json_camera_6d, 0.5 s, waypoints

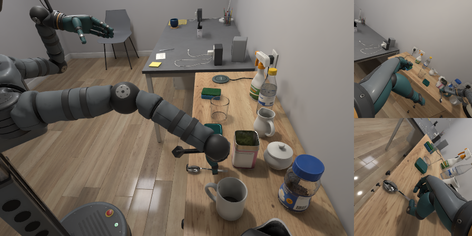R 127 160 704, 19 78 59, 8 -61 79, 11, tips 17 29 106, 17 66 108, 6 43 74, -10 40 66, -21 39 60. L -295 -306 776, 70 69 -18, -66 54 -52, 96, tips 15 12 123, 21 -106 124, 4 -106 125, -13 -107 122, -28 -104 102. Camera 590, -7 -79 -61
{"right": {"position": [0.127, 0.160, 0.704], "rotation": [-0.977, 0.104, 0.184, 0.082, -0.614, 0.785], "gripper": 0.011, "thumb": [0.017, 0.029, 0.106], "index": [0.017, 0.066, 0.108], "middle": [0.006, 0.043, 0.074], "ring": [-0.010, 0.040, 0.066], "little": [-0.021, 0.039, 0.060]}, "left": {"position": [-0.295, -0.306, 0.776], "rotation": [0.261, -0.482, -0.836, -0.664, 0.540, -0.518], "gripper": 0.096, "thumb": [0.015, 0.012, 0.123], "index": [0.021, -0.106, 0.124], "middle": [0.004, -0.106, 0.125], "ring": [-0.013, -0.107, 0.122], "little": [-0.028, -0.104, 0.102]}}

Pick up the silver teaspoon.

{"right": {"position": [0.134, 0.178, 0.717], "rotation": [-0.977, 0.104, 0.184, 0.083, -0.614, 0.785], "gripper": 0.011, "thumb": [0.017, 0.028, 0.106], "index": [0.017, 0.066, 0.108], "middle": [0.007, 0.043, 0.074], "ring": [-0.010, 0.040, 0.066], "little": [-0.021, 0.039, 0.060]}, "left": {"position": [-0.294, -0.306, 0.776], "rotation": [0.260, -0.482, -0.837, -0.663, 0.541, -0.518], "gripper": 0.096, "thumb": [0.015, 0.012, 0.123], "index": [0.021, -0.106, 0.124], "middle": [0.004, -0.106, 0.125], "ring": [-0.013, -0.107, 0.122], "little": [-0.028, -0.104, 0.102]}}
